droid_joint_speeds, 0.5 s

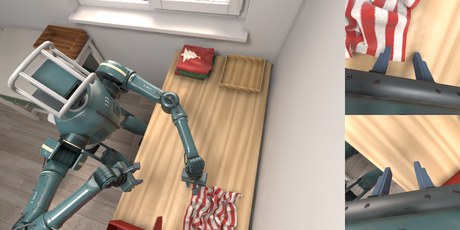R joints 133 56 -115 129 -67 71 5, 353 -161 184, 13 22 -97, 89 -46 1, 46. L joints 83 -3 -90 46 -85 69 -33, 580 -85 16, 6 -33 -94, -98 -18 0, 46. Torso joints 285. Base. Camera 661 -157 1045, -30 33 -89, 90 42 -14

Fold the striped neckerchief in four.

[0.00, 0.00, 0.00, 0.00, 0.00, 0.00, 0.00, 0.58, 0.00, 0.00, 0.00, -0.01, 0.00, -0.01, -0.01, 0.61, 0.000, 0.000, 0.000, 0.000]
